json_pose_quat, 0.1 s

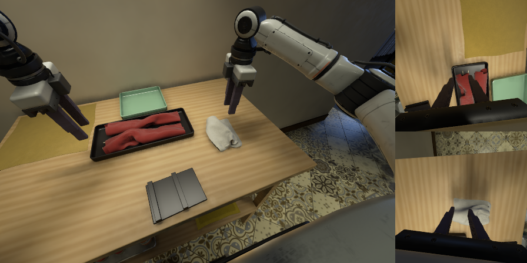R 539 -297 98, 4 3 -100, -98 18 -4, 42. L 554 179 128, 10 -5 -99, 99 2 10, 45. Base. Head -20 46. Camera 146 -28 436, 66 -24 -72, -34 -94 0
{"right": {"position": [0.539, -0.297, 0.098], "rotation": [0.025, -0.642, 0.766, -0.003], "gripper": 0.042}, "left": {"position": [0.554, 0.179, 0.128], "rotation": [0.054, 0.700, 0.711, 0.019], "gripper": 0.045}, "base": [0.000, 0.000, 0.000], "head": [-0.349, 0.798]}

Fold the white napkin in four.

{"right": {"position": [0.547, -0.299, 0.098], "rotation": [0.009, -0.694, 0.720, 0.000]}}
